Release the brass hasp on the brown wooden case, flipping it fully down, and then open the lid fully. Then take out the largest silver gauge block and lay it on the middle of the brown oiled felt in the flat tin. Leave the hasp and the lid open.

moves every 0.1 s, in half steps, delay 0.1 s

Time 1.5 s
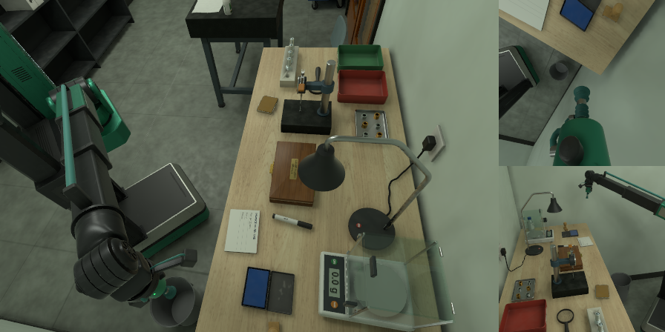C555 R447640275514599498556490418040e427600296

hold
R507502513
R518506532498500499500
R534514557494502498500
R546520580489504494500
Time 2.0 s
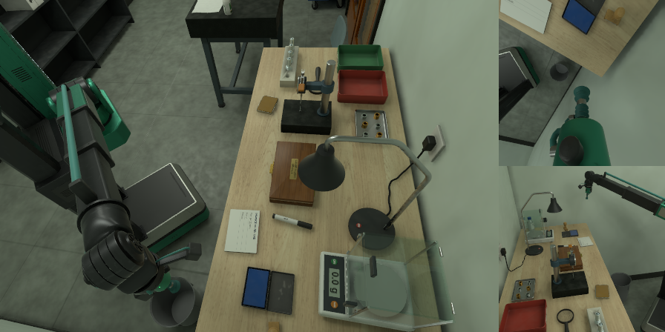C555 R449641279515599497556489418040e428600299

R554522593485504490500
R555522598482506488500
R555524598481508482500
R557524599483508479500
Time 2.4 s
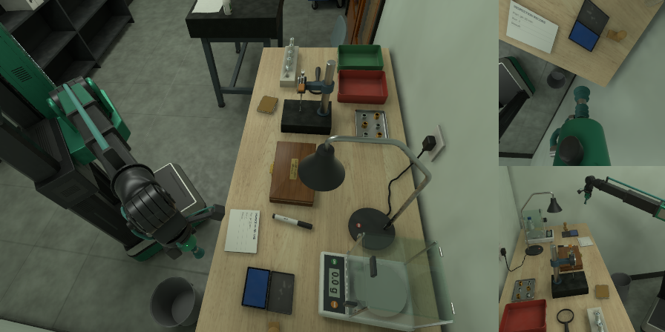C555 R460646298521597485552476418040e433605320

R555524598485508478500
R555524595486508476500
R555526595490508474500
R555526595496508473500
